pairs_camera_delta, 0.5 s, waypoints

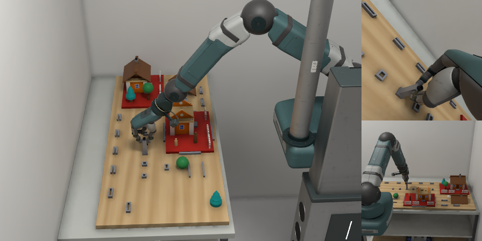R -127 66 1662, 0 71 70, -100 3 -2, 5, tips 15 32 125, 16 59 126, 6 43 74. Base. Camera 1118, -1 -81 -59

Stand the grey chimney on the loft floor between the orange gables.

position x=+0 y=-13 z=-9 rotation rx=+0.2 ry=+0.1 rz=+0.0 grip=-5 thumb thumb_x=+0 thumb_y=+3 thumb_z=-1 index index_x=+1 index_y=-6 index_z=-2 middle middle_x=+0 middle_y=+0 middle_z=-2 | base forward=+0 left=+0 turn_left=+0.0
